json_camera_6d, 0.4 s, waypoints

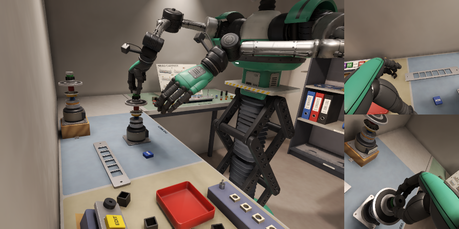R -152 -103 871, -4 95 31, -61 -27 74, 23, tips 15 27 124, 24 64 126, 6 65 125, -10 40 65, -21 39 59. L 5 -37 620, -37 71 60, 73 -18 66, 96, tips 15 12 123, 21 -106 124, 4 -106 125, -13 -107 122, -28 -104 102. Base. Camera 408, 5 -95 -31
{"right": {"position": [-0.152, -0.103, 0.871], "rotation": [-0.789, 0.158, -0.593, -0.612, -0.271, 0.743], "gripper": 0.023, "thumb": [0.015, 0.027, 0.124], "index": [0.024, 0.064, 0.126], "middle": [0.006, 0.065, 0.125], "ring": [-0.010, 0.040, 0.065], "little": [-0.021, 0.039, 0.059]}, "left": {"position": [0.005, -0.037, 0.620], "rotation": [-0.571, -0.684, 0.453, 0.732, -0.175, 0.659], "gripper": 0.096, "thumb": [0.015, 0.012, 0.123], "index": [0.021, -0.106, 0.124], "middle": [0.004, -0.106, 0.125], "ring": [-0.013, -0.107, 0.122], "little": [-0.028, -0.104, 0.102]}, "base": [0.000, 0.000, 0.000]}

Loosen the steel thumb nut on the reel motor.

{"right": {"position": [-0.153, -0.103, 0.870], "rotation": [-0.416, 0.263, -0.871, -0.909, -0.162, 0.385], "gripper": 0.007, "thumb": [0.016, 0.046, 0.120], "index": [0.022, 0.054, 0.123], "middle": [0.006, 0.058, 0.123], "ring": [-0.010, 0.040, 0.061], "little": [-0.020, 0.040, 0.056]}, "left": {"position": [0.005, -0.038, 0.620], "rotation": [-0.571, -0.685, 0.453, 0.732, -0.175, 0.659], "gripper": 0.096, "thumb": [0.015, 0.012, 0.123], "index": [0.021, -0.106, 0.124], "middle": [0.004, -0.106, 0.125], "ring": [-0.013, -0.107, 0.122], "little": [-0.028, -0.104, 0.102]}, "base": [0.000, 0.000, 0.000]}
